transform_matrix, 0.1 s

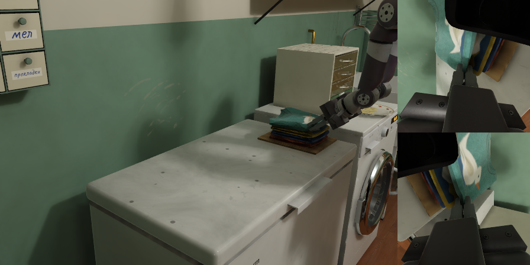R 474 -70 99, 79 -2 -62, 62 -1 79, 7. L 474 60 97, 78 -1 -62, -62 2 -78, 7. Base. Camera -66 1338 538, 61 -72 -33, -76 -65 0
right matrix: 0.021 0.616 0.788 0.474 1.000 -0.011 -0.017 -0.070 -0.002 0.788 -0.616 0.099; gripper: 0.007
left matrix: -0.022 -0.623 0.782 0.474 -1.000 0.017 -0.014 0.060 -0.004 -0.782 -0.624 0.097; gripper: 0.007
base: 0.000 0.000 0.000

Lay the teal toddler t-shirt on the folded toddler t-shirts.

right matrix: 0.021 0.607 0.794 0.470 1.000 -0.013 -0.016 -0.070 0.001 0.794 -0.607 0.096
left matrix: -0.031 -0.615 0.788 0.470 -0.999 0.025 -0.020 0.060 -0.007 -0.788 -0.615 0.094
